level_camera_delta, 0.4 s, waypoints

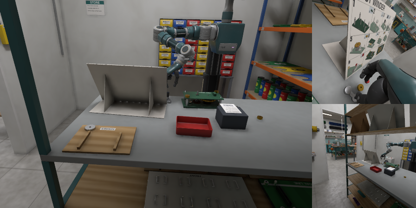R 100 337 1099, 1 100 -1, -96 0 -28, 34, tips 15 22 124, 24 71 125, 6 72 125, -10 40 66, -21 39 60. Base. Camera 455, 1 39 92, 100 -2 0

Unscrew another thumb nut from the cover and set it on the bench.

R546500468501597500501t500500500m500500500r500501499l500500500 B500500500
